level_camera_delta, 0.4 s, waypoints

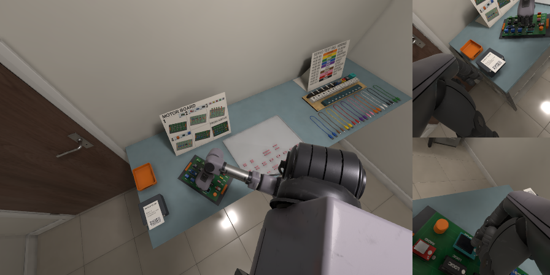R 0 867 182, 0 100 0, -52 0 -85, 0, tips 21 44 80, 20 47 124, 5 43 74, -11 40 66, -27 38 60. L -290 566 -236, 18 97 -17, 14 -20 -97, 96, tips 15 12 123, 26 -105 124, 5 -106 125, -16 -106 122, -40 -102 103. Base. Head -64 60. Camera 936, 0 87 50, 100 0 0

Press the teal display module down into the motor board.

R496489506t500500500i500501500m500500500r500500500l500500500 L500500500t500500500m500500500 B500500500
